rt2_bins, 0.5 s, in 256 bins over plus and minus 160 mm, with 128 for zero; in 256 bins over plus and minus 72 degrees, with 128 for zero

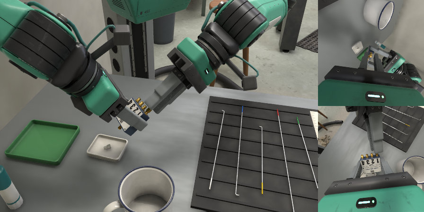R 535 -397 110, 10 57 -82, 98 -17 0, 54. L 562 -363 134, -14 -81 -57, 20 -59 79, 18. Camera 881 -590 447, -62 46 -63, 61 80 -2

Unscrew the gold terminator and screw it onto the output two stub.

0 128 128 128 128 128 128 153 128 128 129 134 59 76 213
